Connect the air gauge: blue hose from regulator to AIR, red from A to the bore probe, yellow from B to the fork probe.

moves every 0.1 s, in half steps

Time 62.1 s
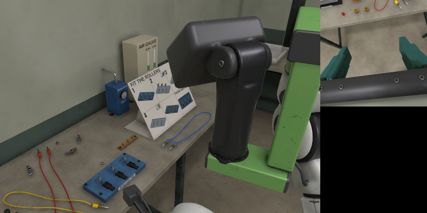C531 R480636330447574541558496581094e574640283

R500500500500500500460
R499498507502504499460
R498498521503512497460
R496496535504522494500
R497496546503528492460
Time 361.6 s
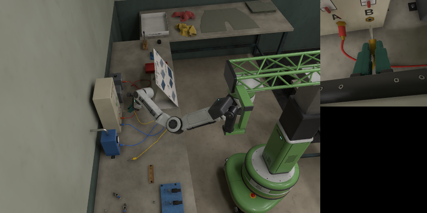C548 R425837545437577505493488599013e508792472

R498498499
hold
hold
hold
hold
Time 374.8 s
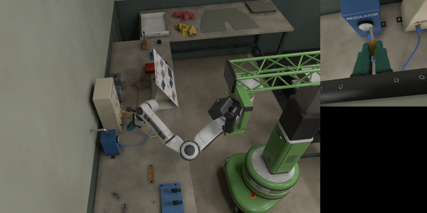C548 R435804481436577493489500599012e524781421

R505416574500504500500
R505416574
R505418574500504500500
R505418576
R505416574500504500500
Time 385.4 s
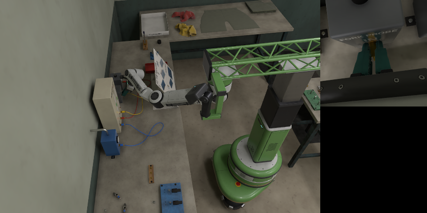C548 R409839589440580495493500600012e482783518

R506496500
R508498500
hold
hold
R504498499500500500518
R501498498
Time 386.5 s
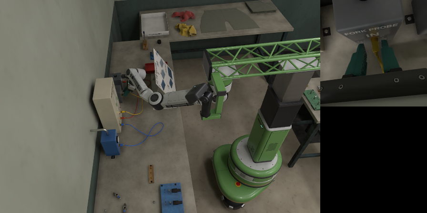C548 R413836588440580496494500600030e481783514

R562454446500506484500
R566456429499508479500e495492408
R568462421500508477500e500492405
R568466415500508477500
R567466412500510475500
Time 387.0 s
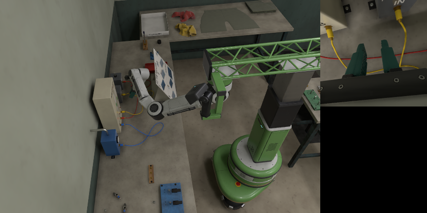C548 R429825570453588501500500600030e481782491

R565466410498510475500
R565466410498510475500
R567466412498510475500
R565466412498510475500e520470416
R562468415498510477500e518446416
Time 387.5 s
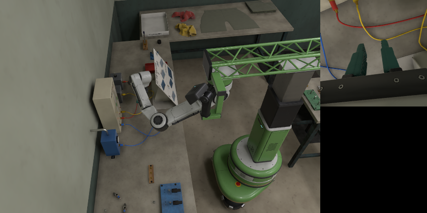C548 R446817547473596503510499600030e486780469

R559468418497508479500e521442421
R550476435497506481500e521454435
R535482453498506485500e517460453
R519490476e509474473
Re502486492
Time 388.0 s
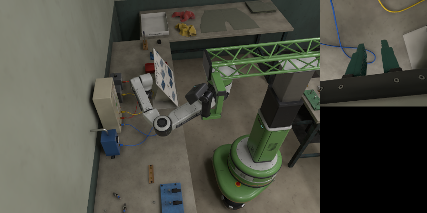C548 R457811533486599503515499599030e490769454

hold
hold
R500496500
R500488500e500488500
R500474500e500476500
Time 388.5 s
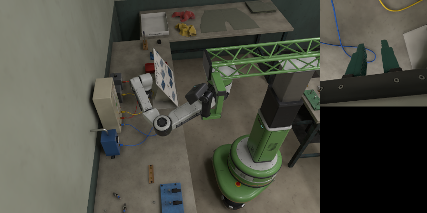C548 R457810533486599503515499599030e490767454

R500462500e500464500
R500454500e500456500
R500444500e498448501
R502450501e498454501
R502462501e500466500
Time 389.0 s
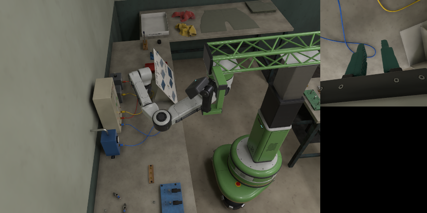C548 R457798533486599503515499599030e490756454

R500464500e500466500
R500466500e500466500
R500470500e500468500
R500468500e500468500
R500466500e500468500
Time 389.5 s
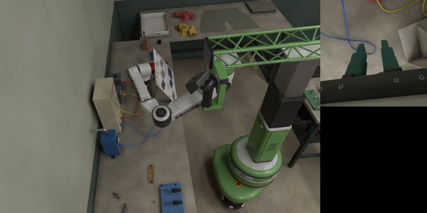C548 R457790533486599503515499599030e490748454

R500468500e501468502
R500462500e500462500
R502462501e500462500
R502464501e500464500
R500462500e500464500
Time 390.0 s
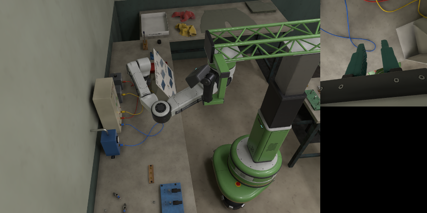C548 R457781533486599503515499599030e490738454

R500462500e500464500
R500464500e500466500
R500466500e500466500
R500468500e500468500
R500478500e502472501
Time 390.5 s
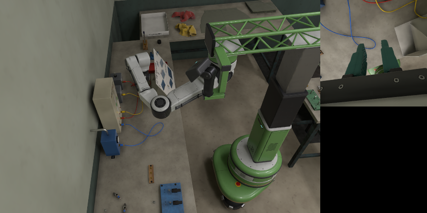C548 R457771533486599503515499599030e490729454

R502490501
hold
hold
hold
hold
R500498500
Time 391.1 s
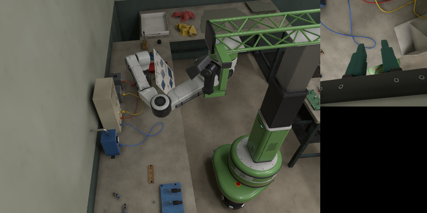C548 R457770533486599503515499599030e490728454

R502498499499496498517
R506498500496490493500e495488505
R511498499495482488500e488468513
R513498499494474484500e488470513
R517498498493470480500e488472515
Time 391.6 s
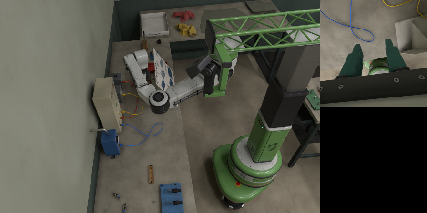C548 R459770532496600498500502600047e488723456

R519498499494470478500e487466517
R518498501495468478500e490476514
R518496503497468479500e493478511
R517498505497468479500e493478513
R516498510497466481500
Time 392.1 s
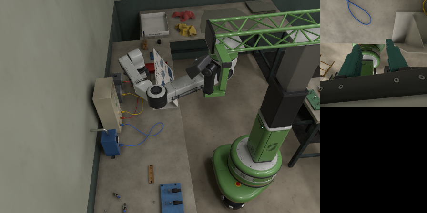C548 R464770533516599495473509596047e486717459

R514498518496466482500
R511498528498466483500
R509498536498464485500
R507500543495464486500
R505500553495464486500e482504543
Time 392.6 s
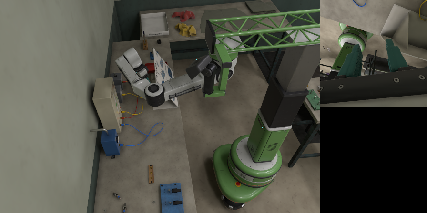C548 R466770540530596500448516584047e483720466

R503500561495464488500
R502498565494462490500
R503500567494462490500
R501500568495464488500
R501500568495464488500
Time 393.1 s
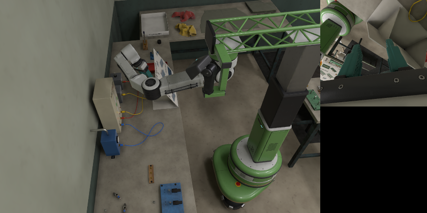C548 R467770559540592507424528559047e479722479

R501500568497464489500e489504549
R502500569497462489500
R501500568499462489500
R501500568499462487500
R499498568499464487500
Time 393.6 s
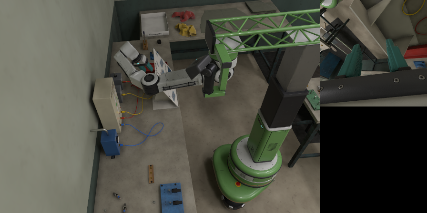C548 R467770577545587519413538530047e477725491

R500498570501464488500
R500502570501462488500
R500504570503462488500
R505514574503464490500
R513526576503466490500
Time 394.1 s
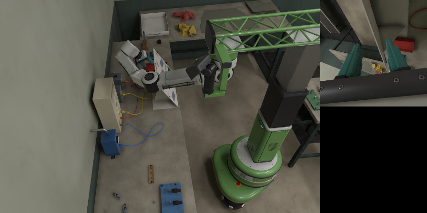C548 R467772595545582535412547502047e477730500

R519536567502474492500
R521538547503484497500
R516530525e504516507
R510514511
hold
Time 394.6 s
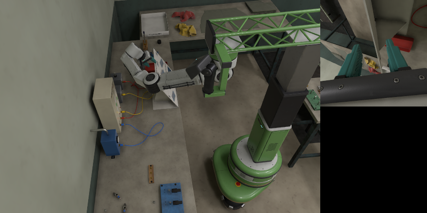C548 R471779604543581540414550494047e479736505

hold
hold
R508516508
R518532517
R525544523
R523542523500498500500
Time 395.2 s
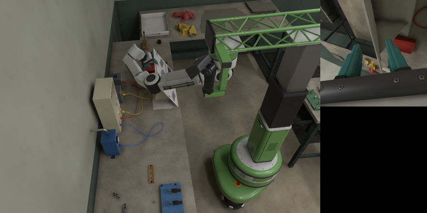C548 R474784607543580540414550494047e480739507

R523542523
R522538520e507516514
R520534518e505512512
R515528514
R510518509
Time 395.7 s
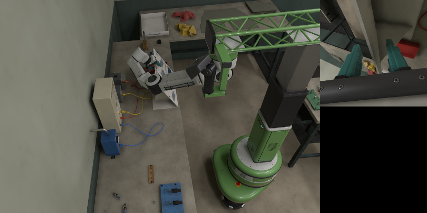C548 R479794612543580541414550493047e482744511

hold
hold
R500500500500500500460
R500500500500500500460
R500498500500500500460
hold
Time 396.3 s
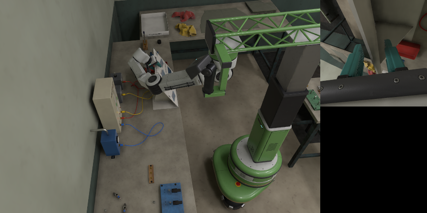C548 R479795613543580541414550493037e482744511

R500498500500500500460
hold
hold
hold
hold
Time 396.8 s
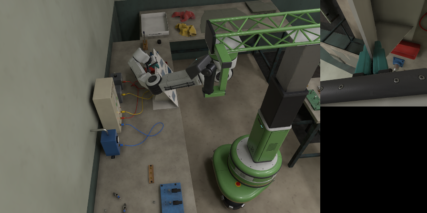C548 R479795613543580541414550493007e482744511

hold
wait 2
R523498492
R546496483
R564496476
R570496469e502508455
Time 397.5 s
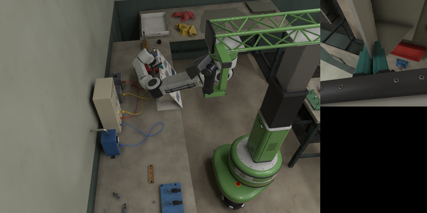C548 R489794609543581541413549493007e482746506

R569496458e502506447
R561498442e504508437
R543498422e511510420
R529498404e517508405
R517496397e523508398
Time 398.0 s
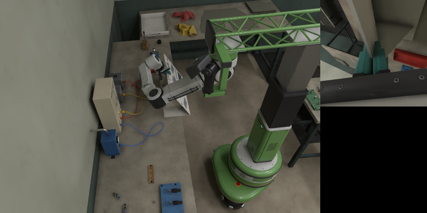C548 R501794590542581541413549493007e484748487

R512498393e527506398
R508498392e533502397
R506496392e541502399
R508496392e549502401
R507498394e552496404
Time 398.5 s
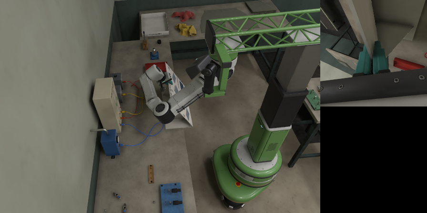C548 R503794563543581541413549493007e493749460

R508498392e558494406
R506498392e565494410
R508498392e571492413
R508496392e573486418
R508498392e579486421
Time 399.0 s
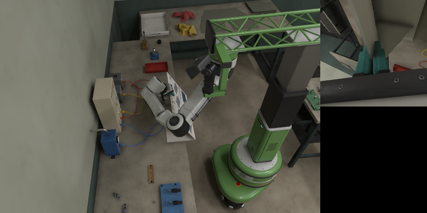C548 R505794535543581541413549493007e511747437

R507498394e580484430
R505498394e581482437
R500498397e577478444
R486498412e556480461
R467498429e528482479
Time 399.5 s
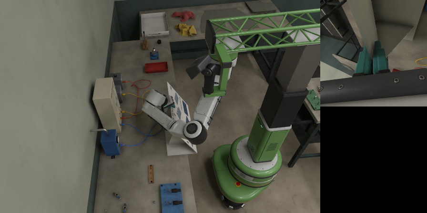C548 R505794510543581541413550493007e530742422

R450498456e497488497
R440498476e475492510
R436498491e462494517
R435500495e459494520
R435498495e459494522
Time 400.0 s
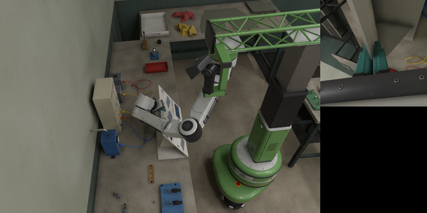C548 R489794505544580541414550493007e525740424

R435498495e459492522
R435498495e458492524
R437498496e460492525
R437498496e460492527
R437500496e459496531
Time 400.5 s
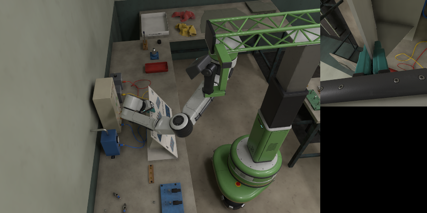C548 R472794503543580541414550493007e514738431

R435498495e461494531
R437498496e460494533
R445502496e465494530
R457504497e473494524
R474500497
